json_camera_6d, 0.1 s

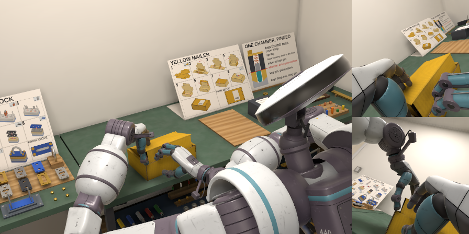R -49 178 1628, -67 24 70, -36 -93 -3, 41, tips 21 27 153, 30 88 155, 6 89 155. L -119 131 1674, 21 73 65, 1 66 -75, 83, tips 27 -3 150, 31 -106 155, 6 -107 155. Base. Camera 1849, -5 -89 -45
{"right": {"position": [-0.049, 0.178, 1.628], "rotation": [-0.647, 0.273, -0.712, -0.360, -0.932, -0.030], "gripper": 0.041, "thumb": [0.021, 0.027, 0.153], "index": [0.030, 0.088, 0.155], "middle": [0.006, 0.089, 0.155]}, "left": {"position": [-0.119, 0.131, 1.674], "rotation": [0.978, -0.164, -0.131, 0.011, 0.663, -0.748], "gripper": 0.083, "thumb": [0.027, -0.003, 0.150], "index": [0.031, -0.106, 0.155], "middle": [0.006, -0.107, 0.155]}, "base": [0.000, 0.000, 0.000]}

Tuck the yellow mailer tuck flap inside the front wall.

{"right": {"position": [-0.013, 0.152, 1.631], "rotation": [-0.692, 0.270, -0.670, -0.388, -0.921, 0.029], "gripper": 0.041, "thumb": [0.021, 0.027, 0.153], "index": [0.031, 0.089, 0.155], "middle": [0.006, 0.089, 0.154]}, "left": {"position": [-0.122, 0.134, 1.677], "rotation": [0.979, -0.139, -0.151, -0.052, 0.542, -0.839], "gripper": 0.087, "thumb": [0.024, 0.001, 0.150], "index": [0.030, -0.105, 0.154], "middle": [0.006, -0.106, 0.154]}, "base": [0.000, 0.000, 0.000]}
